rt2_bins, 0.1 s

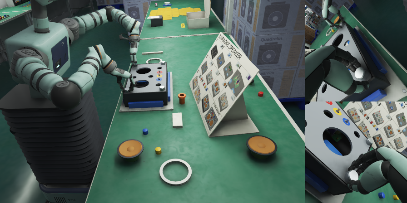R 456 -135 96, 0 0 -100, 100 0 0, 15, tips 7 25 104, 21 51 105, 4 53 105. L 458 146 97, 0 0 -100, -10 100 0, 32, tips 13 -17 104, 18 -62 105, 3 -62 106. Base. Camera 672 -1043 612, -10 83 -54, 99 5 -9

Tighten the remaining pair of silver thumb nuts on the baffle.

0 128 128 128 128 128 115 254 128 131 126 128 126 126 128 127 126 128 129 128 128 128 128 154 128 128 128 128 128 128 128 128 128 128 128 128
